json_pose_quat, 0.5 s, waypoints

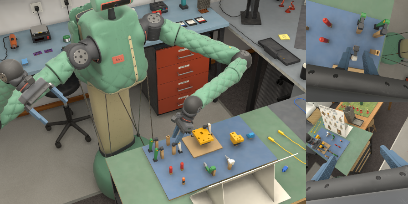R 576 -551 549, 63 38 -67, 47 -88 -6, 110. L 640 -30 121, -10 -41 -91, -97 24 0, 30. Base. Camera 1599 -787 1395, -64 42 -65, 58 81 -4
{"right": {"position": [0.576, -0.551, 0.549], "rotation": [0.124, -0.889, -0.212, -0.386], "gripper": 0.110}, "left": {"position": [0.640, -0.030, 0.121], "rotation": [0.169, 0.604, -0.768, 0.133], "gripper": 0.030}, "base": [0.000, 0.000, 0.000]}

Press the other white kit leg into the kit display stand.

{"right": {"position": [0.576, -0.550, 0.550], "rotation": [0.124, -0.889, -0.213, -0.386]}, "left": {"position": [0.639, -0.040, 0.116], "rotation": [0.168, 0.604, -0.767, 0.135]}}
